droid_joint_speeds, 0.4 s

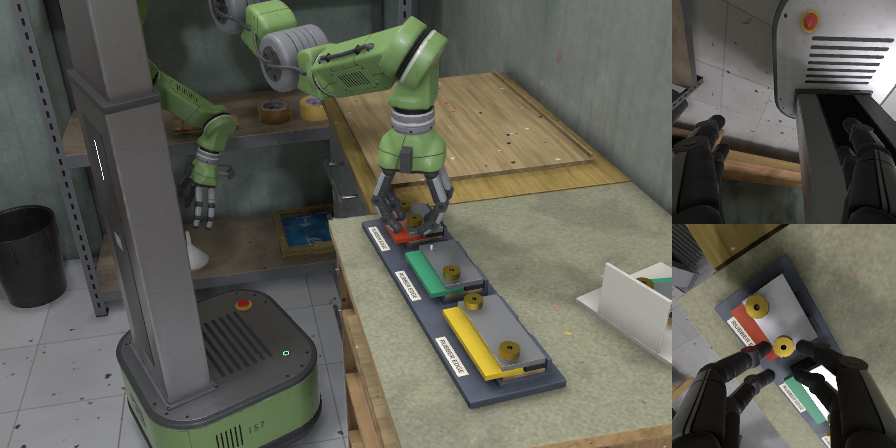R joints 87 18 37 56 124 144 85, 110 -705 928, 0 1 -100, 66 -75 0, 27, tips 18 -21 147, 18 21 147, -18 19 146, -18 -19 146. L joints -6 -20 -12 78 158 85 -110, 58 189 552, -42 0 -91, 0 -100 0, 126, tips 18 74 147, 18 -74 147, -18 -74 147, -18 74 147. Torso joints 749. Base. Camera -451 -1445 1465, 43 75 -50, 85 -53 -5

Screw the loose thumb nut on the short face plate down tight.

[-0.06, -0.03, 0.23, -0.30, 0.14, -0.19, -1.81, 0.79, 0.000, 0.000, 0.000, 0.000, 0.000, 0.000, 0.000, 0.003, 0.001, 0.000, 0.000, 0.000, 0.00, 0.00, 0.00, 0.00, 0.00, 0.00, 0.00, 0.00, 0.000, 0.000, 0.000, 0.000, 0.000, 0.000, 0.000, 0.000, 0.000, 0.000, 0.000, 0.000, 0.000, 0.000, 0.000, 0.000]
